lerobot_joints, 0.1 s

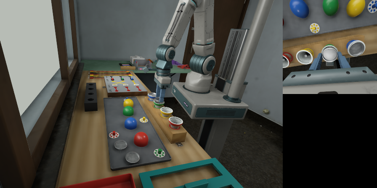R joints -23 13 6 142 -3 26 27, 328 144 104, -1 -1 -100, 9 -100 0, 48. Torso joints 497. Camera 525 828 408, -13 -91 -39, -99 11 8
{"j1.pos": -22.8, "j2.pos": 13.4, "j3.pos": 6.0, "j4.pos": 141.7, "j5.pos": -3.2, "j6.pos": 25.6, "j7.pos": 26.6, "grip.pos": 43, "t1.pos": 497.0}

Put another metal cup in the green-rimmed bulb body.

{"j1.pos": -23.1, "j2.pos": 15.1, "j3.pos": 5.7, "j4.pos": 142.0, "j5.pos": -3.7, "j6.pos": 23.5, "j7.pos": 27.1, "grip.pos": 39, "t1.pos": 497.0}
